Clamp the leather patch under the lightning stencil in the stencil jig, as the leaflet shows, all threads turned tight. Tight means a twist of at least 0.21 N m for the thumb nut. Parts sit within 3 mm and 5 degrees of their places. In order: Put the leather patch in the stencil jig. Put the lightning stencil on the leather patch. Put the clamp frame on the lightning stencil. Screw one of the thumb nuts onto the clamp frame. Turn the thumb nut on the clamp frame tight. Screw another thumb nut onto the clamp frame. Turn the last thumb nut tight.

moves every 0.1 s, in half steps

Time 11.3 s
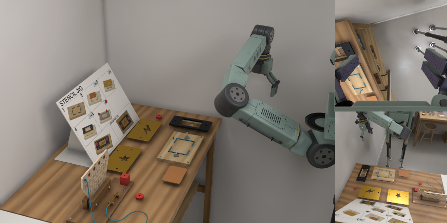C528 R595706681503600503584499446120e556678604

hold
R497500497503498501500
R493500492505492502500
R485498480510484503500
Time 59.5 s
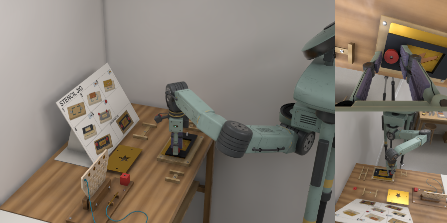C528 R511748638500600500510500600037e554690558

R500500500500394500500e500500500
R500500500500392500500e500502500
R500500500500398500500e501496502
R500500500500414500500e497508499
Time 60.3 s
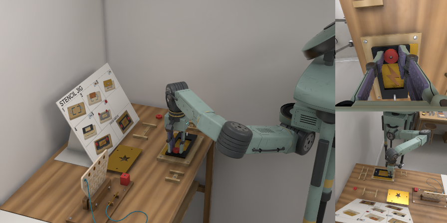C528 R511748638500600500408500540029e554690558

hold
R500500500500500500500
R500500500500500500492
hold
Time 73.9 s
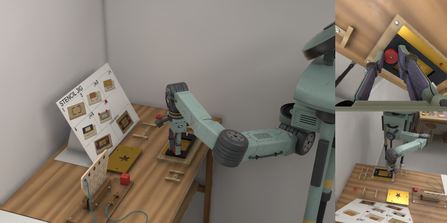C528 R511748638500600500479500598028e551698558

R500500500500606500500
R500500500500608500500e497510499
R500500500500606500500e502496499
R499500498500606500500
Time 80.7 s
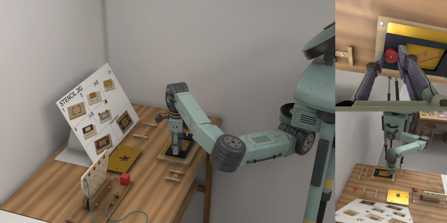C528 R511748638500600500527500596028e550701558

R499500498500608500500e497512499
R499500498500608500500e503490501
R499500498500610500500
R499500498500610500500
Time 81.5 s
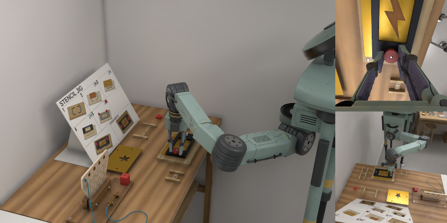C528 R511748638500600500594500467028e550702558

R499500498500584500500e503488501
R499500498500574500500
R499500498500566500500
R499500498500558500500
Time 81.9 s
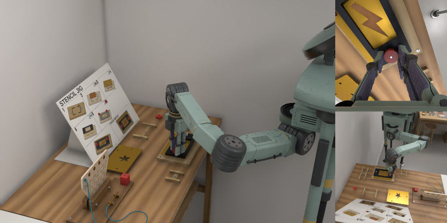C528 R511748638500600500566500425028e550702558

R499500498500554500500
R499500498500548500500
R499500498500542500500
R499500498500528500500e502496499
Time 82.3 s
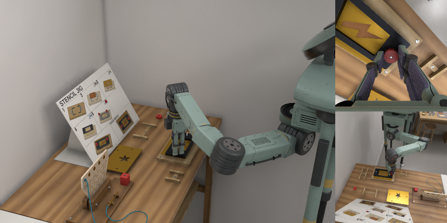C528 R511748638500600500535500406028e549705558

R499500498498516501500
R499500498498510501500
R499500498500508500500e503494498
R499500498500510500500e503490501
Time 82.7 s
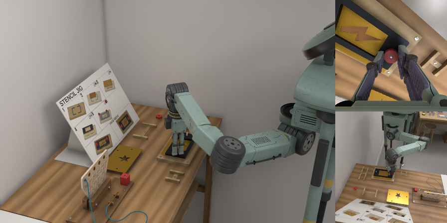C528 R511749638500600500525500403028e550703558

Re502496499
R499500498498506501500
hold
hold
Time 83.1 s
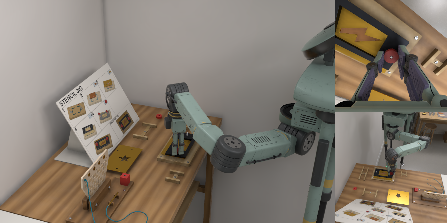C528 R511749638500600500522500403028e550702558

R499500498500504500510
hold
hold
hold
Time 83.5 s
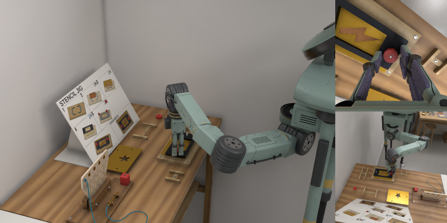C528 R511749638500600500521500402038e550703557

R500492500
R500478500
R497466514500492500516
R491466536500476500500
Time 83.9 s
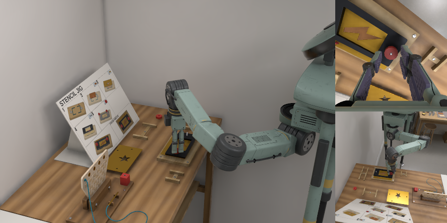C528 R510744639500600500523500403039e549700559

R485474563500460500500
R478490586500446500500
R476500599500436500500
R476504606500430500500
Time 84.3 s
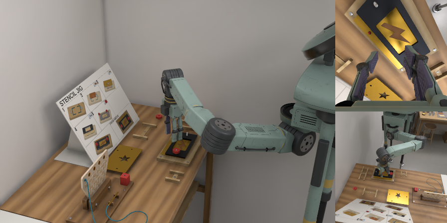C528 R506741656501600500559500419054e541694575

R475504604501432502500
R475502604499432503500
R474502603501432502500
R474504607501430502500
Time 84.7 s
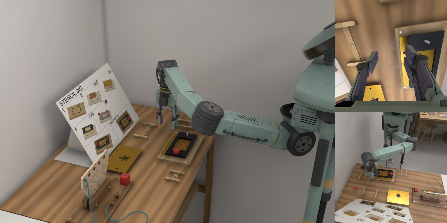C528 R501742680501600500592499460054e535690597

R474504603501432502500
R474502607501432502500
R473504605501432502500
R475504604499432503500
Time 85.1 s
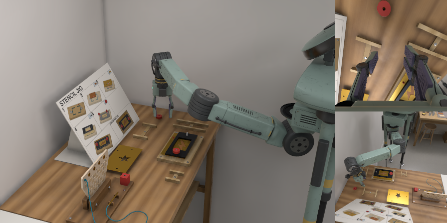C528 R496742703501600500600499510054e534690622

R477504593499438503500
R480504575502450503500
R483502557502464503500
R489502540501474502500
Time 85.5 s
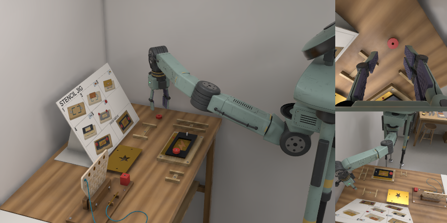C528 R492742720501600500588500547054e538693644

R495504522501486502500
R495502508
hold
hold
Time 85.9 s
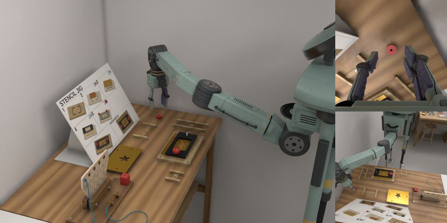C528 R491743723500600500585500553054e539694648

hold
R502506499500500500489
R502514496
R502530496500504500500
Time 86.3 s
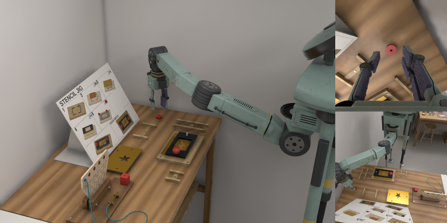C528 R491745723500600500585500552043e538695646

R504540495500506500500
R504544495
R501544497500502500500
R500534500
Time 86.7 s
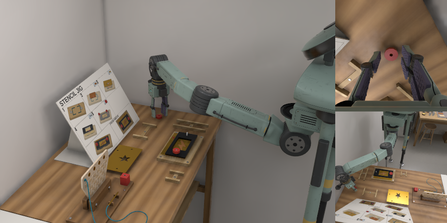C528 R492754722500600500587500550043e536698643

R500520500
hold
hold
R500500500500500500479
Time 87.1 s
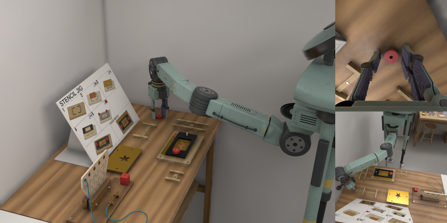C528 R492756722500600500587500550043e536699643

hold
hold
hold
hold
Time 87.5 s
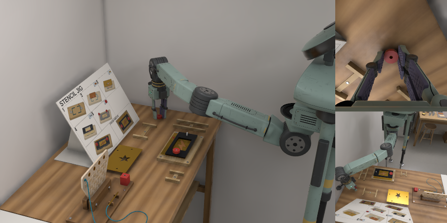C528 R492756722500600500587500550029e536699643

hold
hold
R500500500500500500492
hold
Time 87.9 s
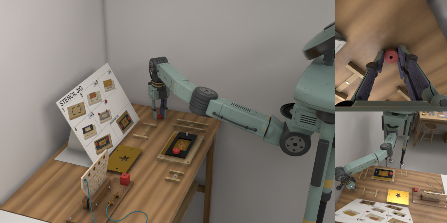C528 R492756722500600500587500550028e536699643

hold
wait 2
R500484500
R500464500
R503436493500496500500
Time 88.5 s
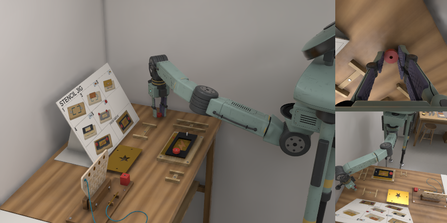C528 R492752722500600500587500550028e536698643

R511422484500488500500
R529442455500466500500
R547474427500446500500
R555494410499436498500
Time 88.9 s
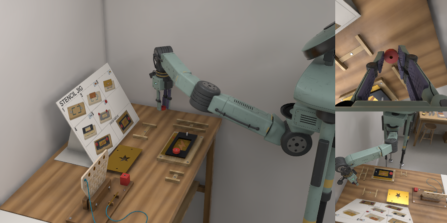C528 R498741712498600500572501569028e536688630

R558500406500434496500e494486387
R561500407500432496500e494508386
R559502405498432497500e503506393
R559500408499432498500e509510399
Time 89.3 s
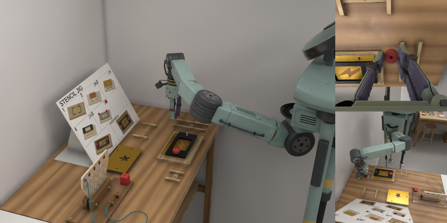C528 R510740692499600500529500596028e535686605

R556500412499434498500e516506406
R548502422498444497500
R540504438498454497500e518502437
R525512461499470498500e507518458
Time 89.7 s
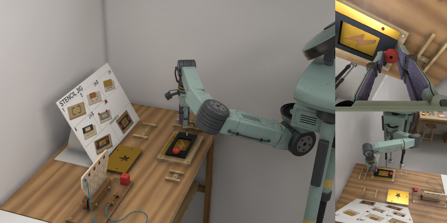C528 R521741675499600500486500599028e539687586

R512520481501486497500e498526478
R505514492499494498500e497518490
hold
R500500500500500500500
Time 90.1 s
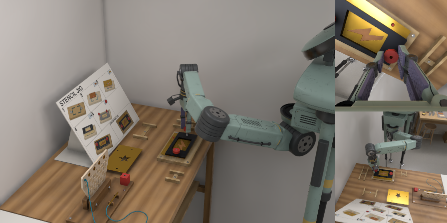C528 R523743672500600499480501598028e539690584

R500500500
hold
R500504500
R500508500
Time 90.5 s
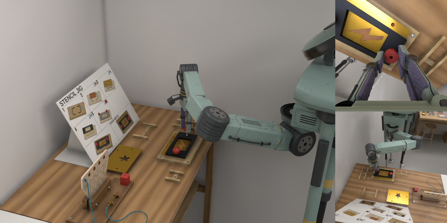C528 R522743672500600500480500598028e539690584

R500510500
R500508500
R500508500
R500510500
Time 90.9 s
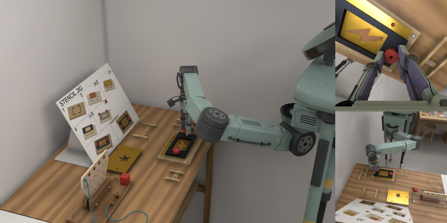C528 R523745672500600500480501598028e538691583

R500510500
R500508500
R500508500
R500508500
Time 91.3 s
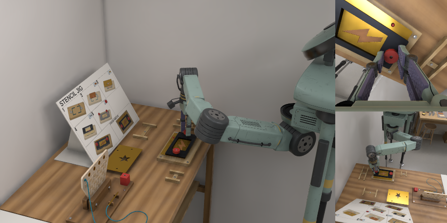C528 R523747672500600500480500598028e538692583

hold
hold
R500504500500526500500
R500504500500558500500
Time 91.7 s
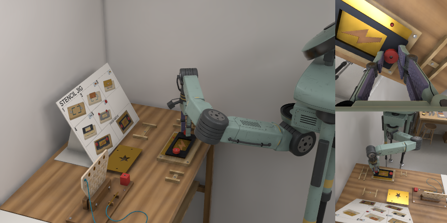C528 R523748672500600500487500599028e538693583

R500504500500584500500
R500504500500600500500
R500504500500608500500
R500504500500612500500
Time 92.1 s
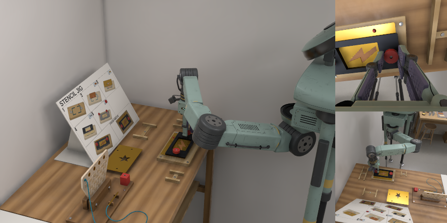C528 R523748672500600500555500584028e536698584

R500504500500612500500
R500504500500612500500e497512499
R500504500500610500500e501500497
R500504500500610500500
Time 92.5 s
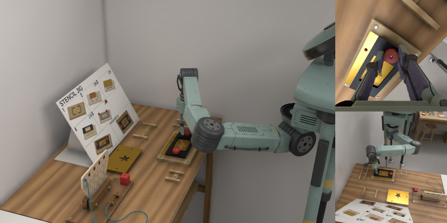C528 R523748672500600500597500525028e535701584

R500504500500610500500e501500497
R499504498500612500500e502494496
R499504498500612500500
R499504498500610500500e497514499
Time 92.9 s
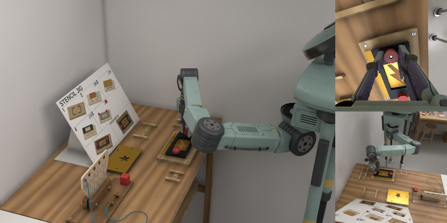C528 R523748672500600500577500437028e535702584

R500504500500610500500e502496499
R500504500500610500500
R499504498500610500500e497514502
R499504498500610500500e503490498
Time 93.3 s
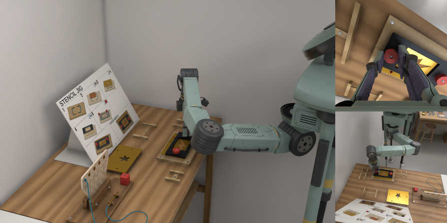C528 R523748672500600500504500400028e535703584

R499504498500608500500
R499504498500612500500
R500504500500610500500
R500504500500606500500
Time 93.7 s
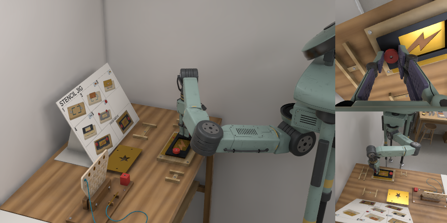C528 R523748672500600500429500429028e535705584

R498504501500592500500
R498504501500568500510
R500504500500514500509
R500504500500460500500
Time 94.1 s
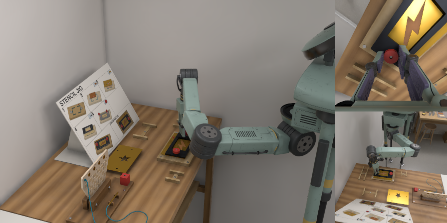C528 R523748672500600500406500466033e534708584

R500500500500422500500
R500498500500402500500
R499500498500394500500
R500500500500392500500e509466495
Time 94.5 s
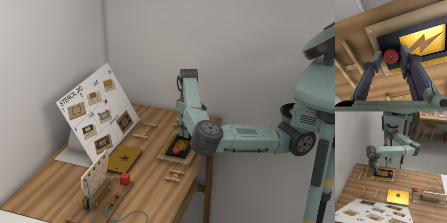C528 R523748672500600500450500414037e535703584

R500500500500394500500
R500498500500394500500
R500500500500392500500
R500500500500394500500
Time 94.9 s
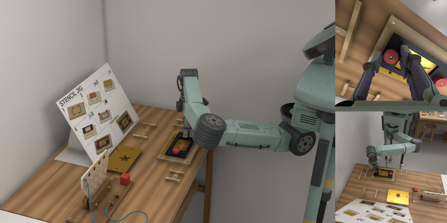C528 R523748672500600500529500404037e537696583

R500500500500394500500
R500500500500394500500
R500500500500392500500
R500498500500392500500e502496499
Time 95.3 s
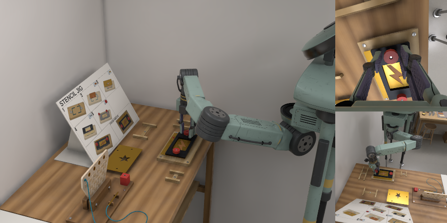C528 R523749672500600499585500447037e539689583

R499500498501394502500
R500502500500392500500e501502497
R500498500500392500500e498506501
R500500500500392500500e500500500
